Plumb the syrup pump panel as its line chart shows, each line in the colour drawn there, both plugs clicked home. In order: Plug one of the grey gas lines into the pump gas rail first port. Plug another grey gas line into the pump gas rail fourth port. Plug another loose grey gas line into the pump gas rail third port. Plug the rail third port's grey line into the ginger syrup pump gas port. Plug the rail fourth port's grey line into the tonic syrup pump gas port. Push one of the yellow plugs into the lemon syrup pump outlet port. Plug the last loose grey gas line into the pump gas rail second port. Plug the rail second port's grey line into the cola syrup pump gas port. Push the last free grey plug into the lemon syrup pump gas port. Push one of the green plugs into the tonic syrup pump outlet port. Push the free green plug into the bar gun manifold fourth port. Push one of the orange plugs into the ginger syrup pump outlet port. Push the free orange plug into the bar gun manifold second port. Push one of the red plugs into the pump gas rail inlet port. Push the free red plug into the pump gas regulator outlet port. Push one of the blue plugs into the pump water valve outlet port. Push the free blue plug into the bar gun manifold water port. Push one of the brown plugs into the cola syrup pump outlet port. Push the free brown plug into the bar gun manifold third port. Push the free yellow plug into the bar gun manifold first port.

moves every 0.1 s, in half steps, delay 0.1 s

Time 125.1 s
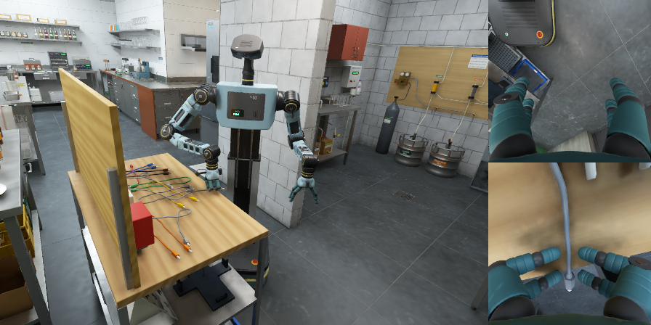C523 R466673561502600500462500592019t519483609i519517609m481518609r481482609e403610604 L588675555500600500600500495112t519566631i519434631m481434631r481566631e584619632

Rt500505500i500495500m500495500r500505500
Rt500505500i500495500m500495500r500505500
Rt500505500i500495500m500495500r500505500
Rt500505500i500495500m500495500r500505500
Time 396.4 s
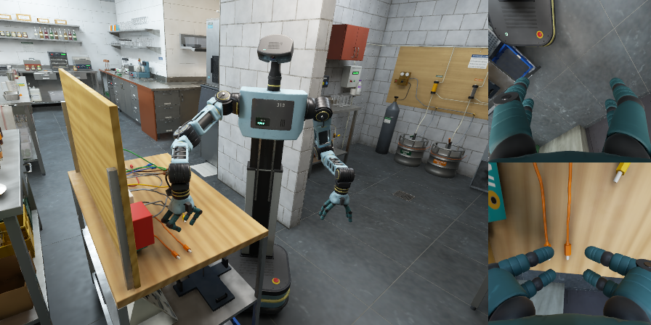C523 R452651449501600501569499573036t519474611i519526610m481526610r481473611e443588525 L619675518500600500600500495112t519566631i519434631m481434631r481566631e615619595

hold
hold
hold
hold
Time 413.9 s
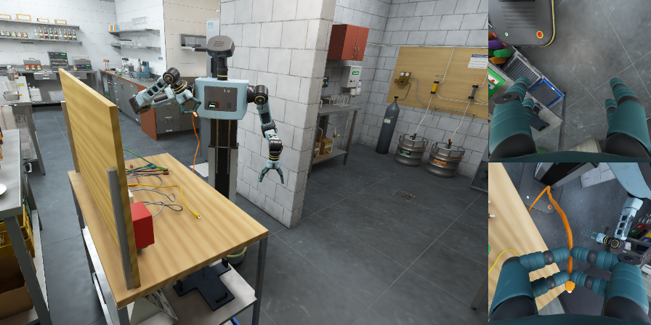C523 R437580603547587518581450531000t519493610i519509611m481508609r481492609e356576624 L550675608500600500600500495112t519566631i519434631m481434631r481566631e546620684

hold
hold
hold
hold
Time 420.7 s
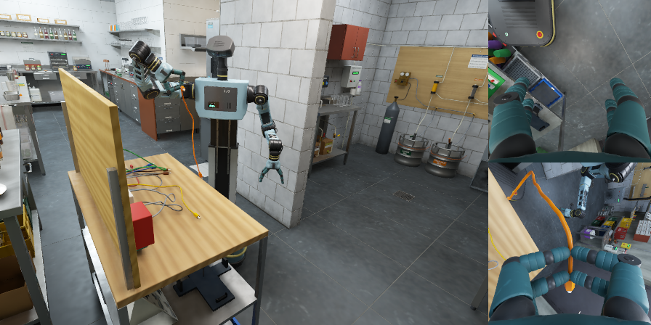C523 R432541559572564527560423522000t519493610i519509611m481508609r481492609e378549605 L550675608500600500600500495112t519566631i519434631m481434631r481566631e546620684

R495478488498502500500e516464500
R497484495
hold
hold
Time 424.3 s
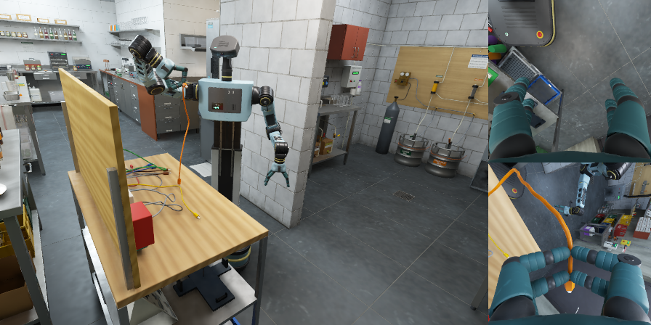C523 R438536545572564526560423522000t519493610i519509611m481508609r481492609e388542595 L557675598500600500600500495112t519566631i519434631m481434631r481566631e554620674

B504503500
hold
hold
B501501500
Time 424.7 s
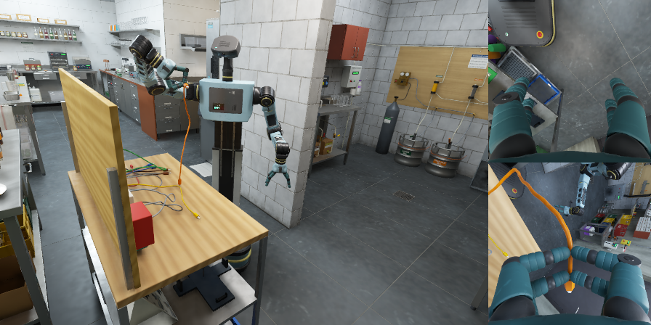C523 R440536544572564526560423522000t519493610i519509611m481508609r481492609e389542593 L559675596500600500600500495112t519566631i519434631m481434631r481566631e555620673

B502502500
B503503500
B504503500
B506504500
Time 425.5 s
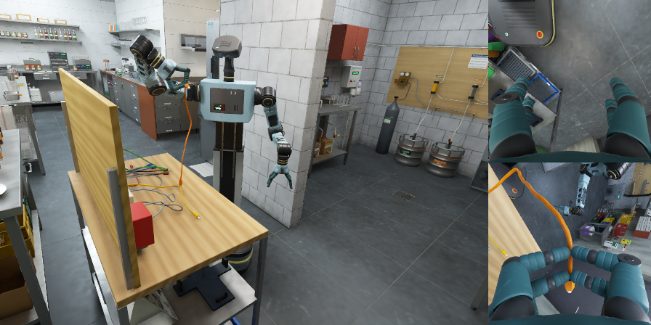C523 R441536540572564526560423522000t519493610i519509611m481508609r481492609e392542590 L561675593500600500600500495112t519566631i519434631m481434631r481566631e557620669

B509507500
B508507500
B508506500
B508506500
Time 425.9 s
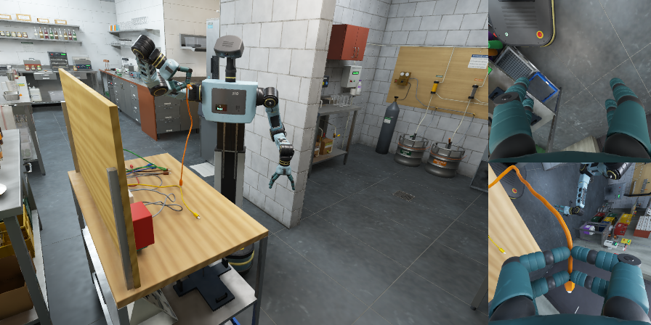C523 R445536537572564526560423522000t519493610i519509611m481508609r481492609e394542586 L564675589500600500600500495112t519566631i519434631m481434631r481566631e560620666

B507505500
B506505500
B505504501
B504503500
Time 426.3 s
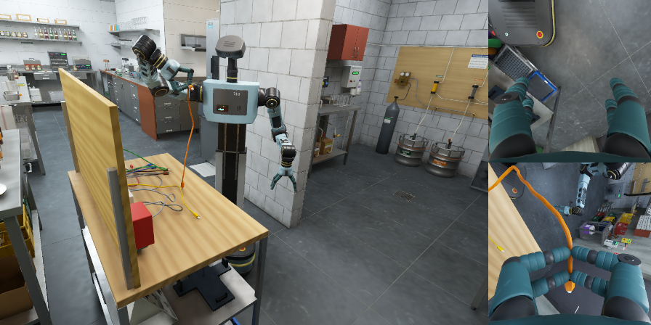C523 R447536533572564526560423522000t519493610i519509611m481508609r481492609e396542583 L566675586500600500600500495112t519566631i519434631m481434631r481566631e562620663

B503502500
hold
hold
B501502500
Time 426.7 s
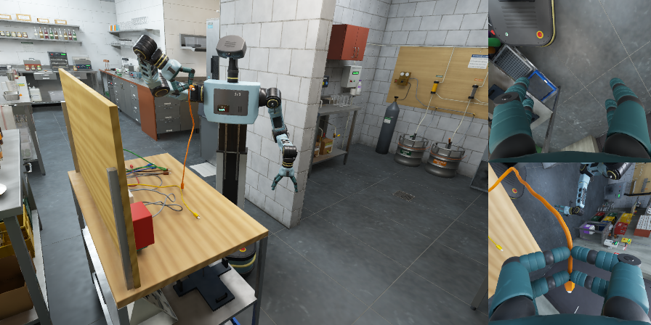C523 R448536532572564526560423522000t519493610i519509611m481508609r481492609e397542582 L567675585500600500600500495112t519566631i519434631m481434631r481566631e563620661

B504503500
B506504500
B507505500
B507506500
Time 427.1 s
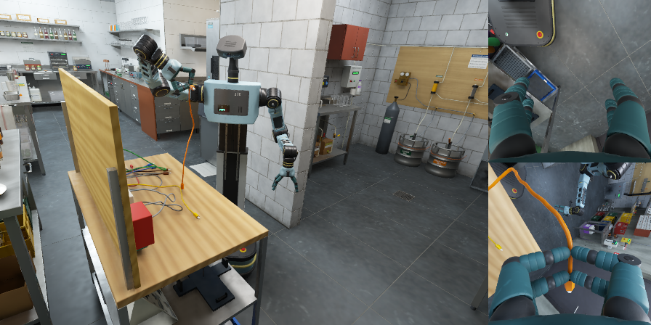C523 R448536531572564526560423522000t519493610i519509611m481508609r481492609e399542580 L568675584500600500600500495112t519566631i519434631m481434631r481566631e564620660

B507506500
B507505500
B505504500
B503503500
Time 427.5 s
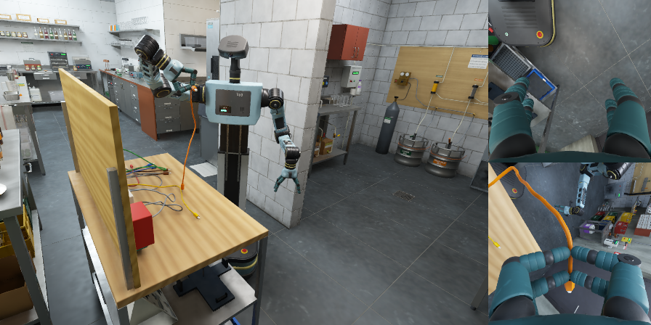C523 R451536528572564526560423522000t519493610i519509611m481508609r481492609e401542577 L570675580500600500600500495112t519566631i519434631m481434631r481566631e566620657

hold
hold
hold
Rr500504497
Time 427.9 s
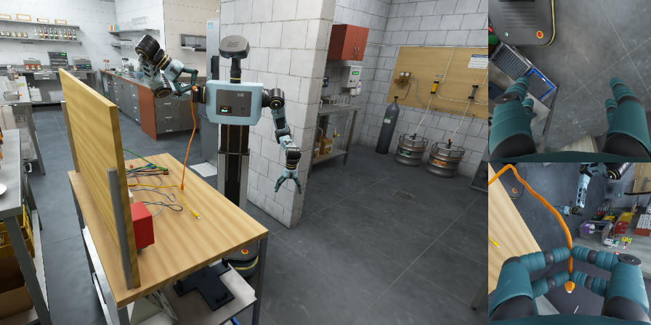C523 R452536527572564526560423522000t519493610i519509611m481508609r481492609e401542576 L571675580500600500600500495112t519566631i519434631m481434631r481566631e567620656

Rt500504497i500493495m500495497r500505497
Rt500505496i500492494
Rm500494496r500506496
Ri500491493r500507495
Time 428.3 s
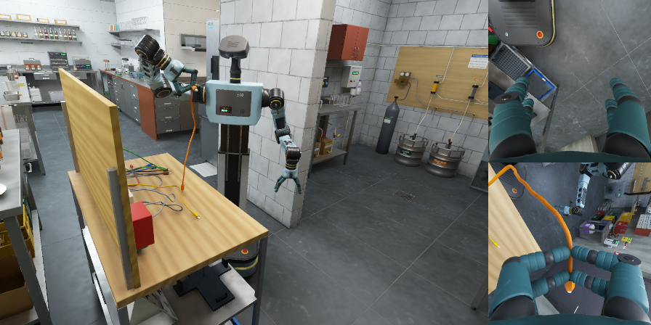C523 R451536527572564526560423522000t519493610i519509611m481508609r481492609e401542576 L571675580500600500600500495112t519566631i519434631m481434631r481566631e567620656

Rt500506496m500493495
Rt500506495i500490492r500508494
Rt500507495i500489492m500492494
Ri500489491m500491493r500509493
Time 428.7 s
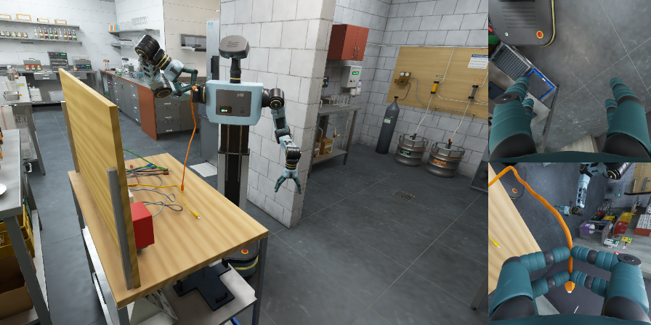C523 R452536527572564526560423522000t519493609i519509610m481508609r481492609e401542576 L571675580500600500600500495112t519566631i519434631m481434631r481566631e567620656

Ri500488491
Rt500508494i500488490m500490492r500510492
Ri500487490r500511492
R506502508t500508493i500487489m500489491r500511491
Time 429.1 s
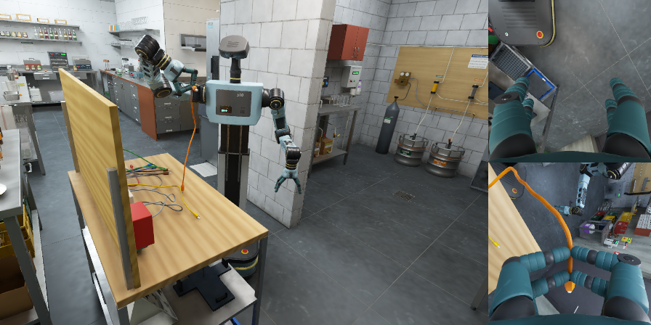C523 R452536527572564526560423522000t519493609i519509610m481508609r481492609e401542576 L571675580500600500600500495112t519566631i519434631m481434631r481566631e567620656

R517510514t500509493i500486488r500512491
R537522525m500488490r500512490
R559536539t500509492i500485487
R566550549500502502500t500510492m500487489r500513489
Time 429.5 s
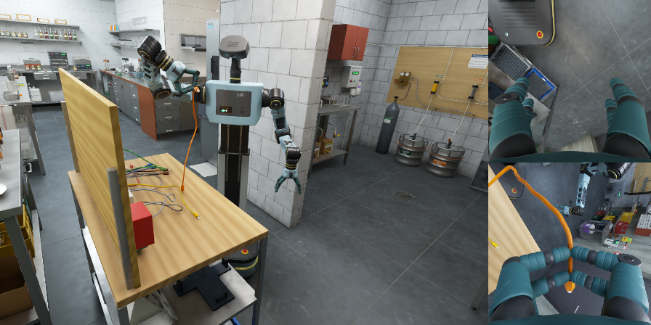C523 R454538528572564526560424522000t519494609i519509610m481508609r481492609e400544577 L571675580500600500600500495112t519566631i519434631m481434631r481566631e567620656

R563566554499504506500i500484486r500514488
R545580554497508512500m500486488
R521592550496512517500t500511491i500483485r500515487e447540531
R499598545495516521500m500485487
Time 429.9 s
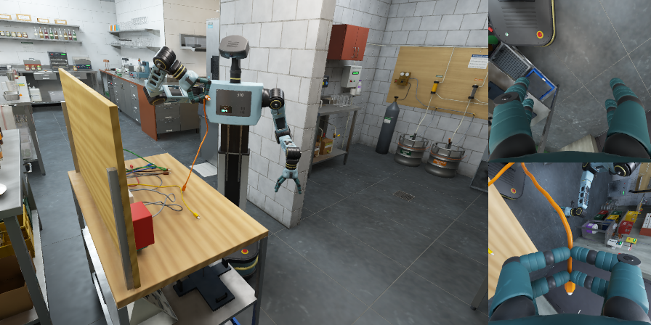C523 R464548536570567524564426522000t519494609i519508610m481507609r481493609e393553579 L571675580500600500600500495112t519566631i519434631m481434631r481566631e567620656

R486602542494518525500t500511490i500483484m500485486r500515486
R476602539493518527500m500484486r500516486
R468600540493518529500t500512490i500482483m500484485r500516485
R459594542495520530500t500512489i500481482
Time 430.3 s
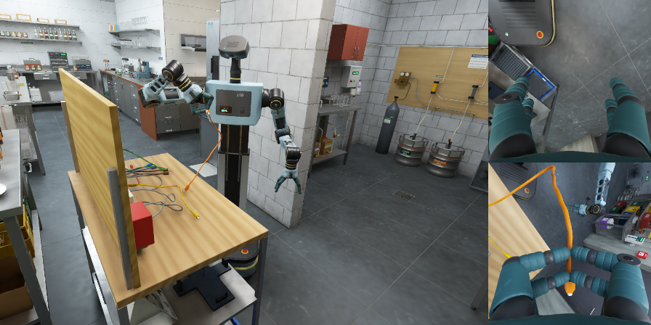C523 R463565543563577514575436517000t519494609i519508610m481507608r481493609e384559585 L571675580500600500600500495112t519566631i519434631m481434631r481566631e567620656

R450590546497522530500m500483484r500517484
R443584548497524530500t500513488i500481481r500517483e453504559
R439580549499524531500m500483483r500518483e452500564
R437576549501526531500i500480480m500482482r500518482
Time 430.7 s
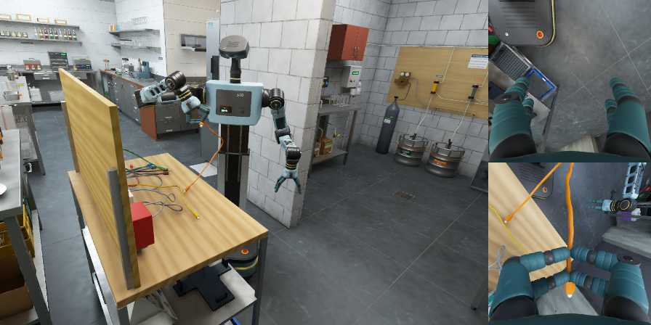C523 R455581549550586505586450509000t519494609i519508610m481507608r481493609e375562594 L571675580500600500600500495112t519566631i519434631m481434631r481566631e567620656

R433574548501526531500i500480479
R431570547503526532500t500514487i500479479m500482481r500519481
R427566548503526530500i500479478m500481480r500519480
R423558547504528528500t500514486i500479477
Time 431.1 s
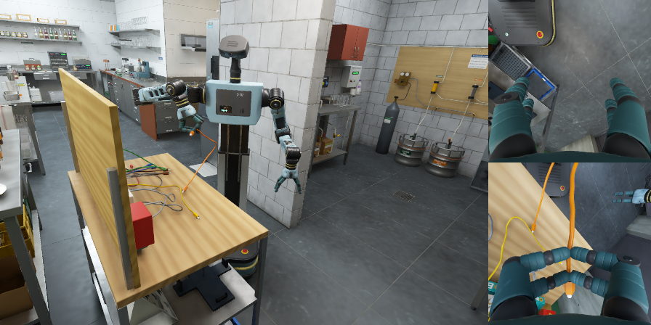C523 R445592556537593498593463497000t519494609i519508610m481507608r481493609e368562605 L571675580500600500600500495112t519566631i519434631m481434631r481566631e567620656

R416554548506528528500t500515486m500481479r500520479
R412546549506530526500
R408542548507530524500
R408538548508530525500i500478477
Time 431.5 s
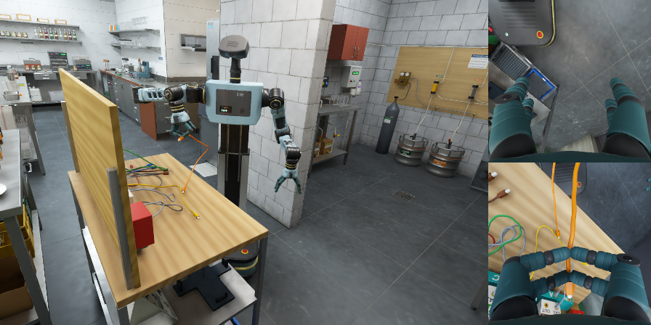C523 R430603564519598495596480479000t519494609i519508610m481507608r481493609e364561617 L571675580500600500600500495112t519566631i519434631m481434631r481566631e567620656

R408536548509530523500
R415534543509528521500
R426528536508524518500
R448520527507518514500
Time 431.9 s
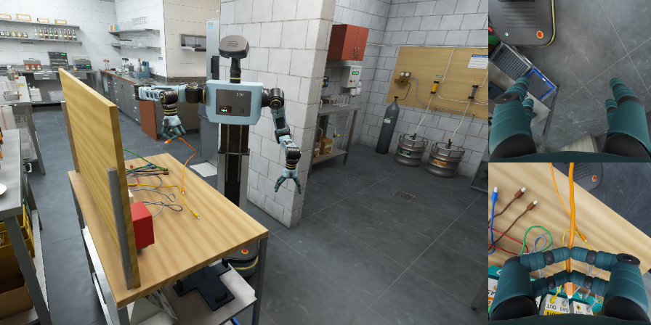C523 R414610571506600497592493462000t519494609i519508610m481507608r481493609e361559630 L571675580500600500600500495112t519566631i519434631m481434631r481566631e567620656

R472510516
hold
hold
hold
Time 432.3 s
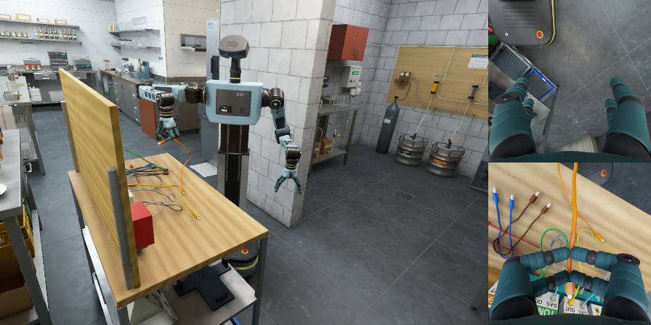C523 R407613575500600500589500455000t519494609i519508609m481507608r481493608e361558635 L571675580500600500600500495112t519566631i519434631m481434631r481566631e567620656

hold
hold
R502498500
hold
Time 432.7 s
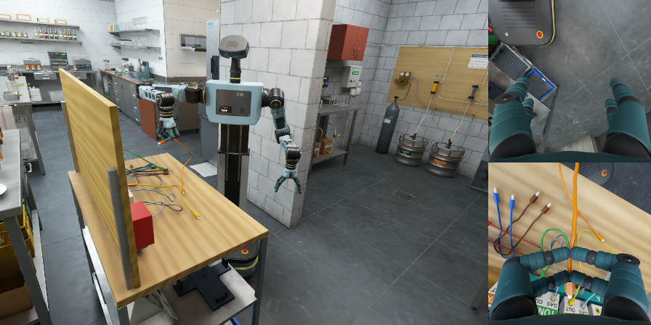C523 R407613575500600500589500455000t519494609i519507609m481507608r481493608e361558635 L571675580500600500600500495112t519566631i519434631m481434631r481566631e567620656

hold
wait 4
R502498500
R503498497500498500500
R503496495500496500500
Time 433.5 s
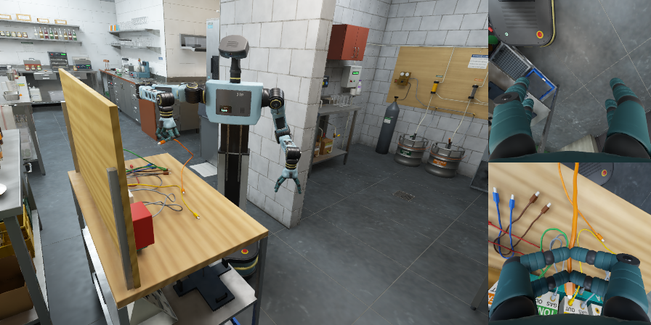C523 R407613574500600500589500455000t519494609i519507609m481507608r481493609e361558635 L571675580500600500600500495112t519566631i519434631m481434631r481566631e567620656

R504496491500494500500
R505496487500494500500
R508496483500492500500
R509494481500492500500e504514474
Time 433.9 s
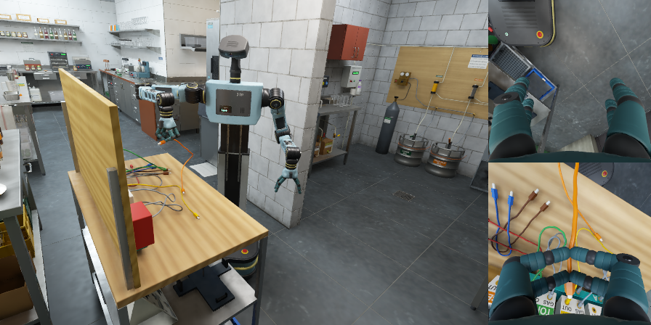C523 R408612573500600500590500457000t519494609i519507609m481507608r481493609e361558633 L571675580500600500600500495112t519566631i519434631m481434631r481566631e567620656

R511494480500492500500e503530472 Le500506500
R513496479498494500500e507544471
R513498479e509562469
R508500477e515582471
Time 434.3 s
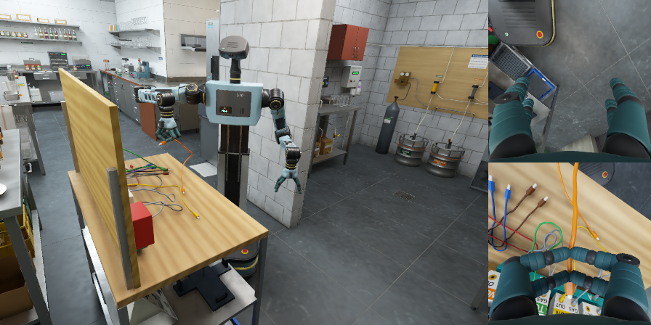C523 R410611568500600500592500462000t519494609i519507609m481507608r481493609e361562628 L571675580500600500600500495112t519566631i519434631m481434631r481566631e567620656

R490504481500510500500e519590482
R459512490500524500500e509556514
R437516503500532502500e496508542
R433516513500530502500e487468554
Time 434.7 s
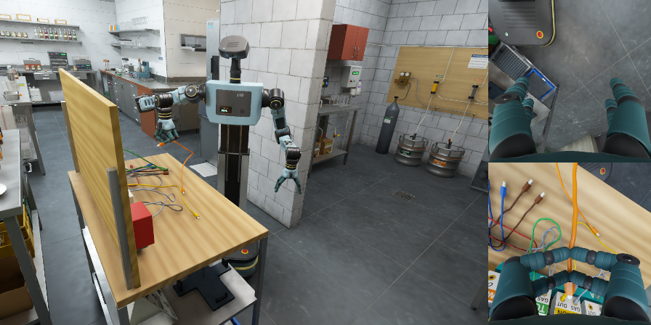C523 R407613565501600500590499455000t519494609i519507609m481507608r481493608e364575625 L571675579500600500600500495112t519566631i519434631m481434631r481566631e567620656

R444510517500524502500e489464547
R456508518500518502500e494486542
R458506519500518502500e504520536
R451508525500520502500e507536547
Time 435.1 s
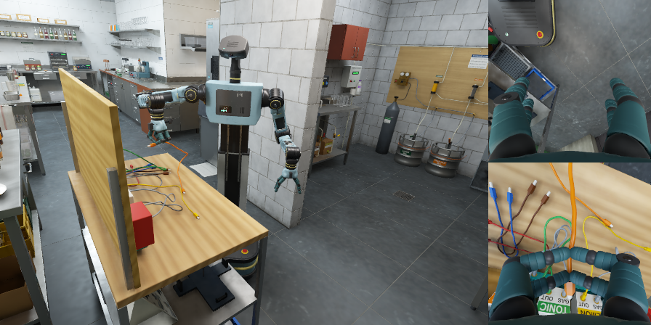C523 R398615567501600500582499443000t519494609i519507609m481507608r481493608e362571633 L570675580500600500600500495112t519566631i519434631m481434631r481566631e567620656

R437508532500524502500e512542554
R428508542501526502500e514536563
R425506548501526502500e516528563
R427504548501526502500e516520563
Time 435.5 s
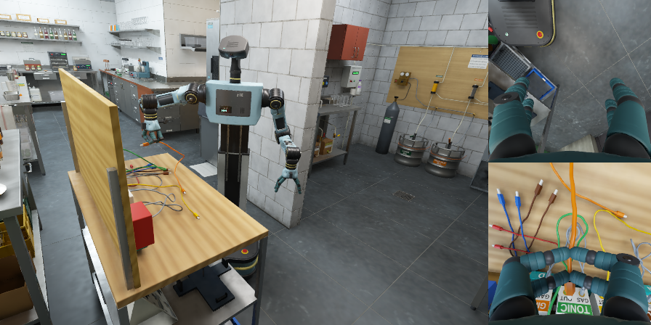C523 R387616572501600499574499433000t519494609i519507609m481507608r481493608e363578642 L571675580500600500600500495112t519566631i519434631m481434631r481566631e567620656

R433502548501524502500e515512557
R442498544501520502500e513504548
R454498536501516502500e509500539
R469496527502512500500e506498526
